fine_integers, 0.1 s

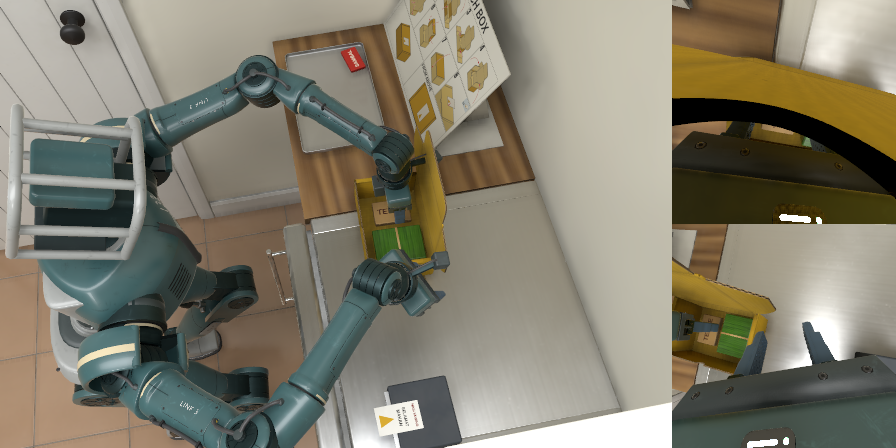R 584 -160 156, 53 21 -82, 36 -93 0, 50. L 582 67 44, 8 0 -100, -4 -100 0, 61. Base. Camera 373 -557 1262, 5 44 -89, 98 -18 -3
58400,-16035,15568,-28414,-5346,-8917,4958,58212,6745,4364,-31373,673,-1336,6135,0,0,0

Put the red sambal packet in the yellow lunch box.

58388,-16035,15577,-28412,-5347,-8918,4958,57996,7321,8861,-31349,537,-1641,6135,0,0,1
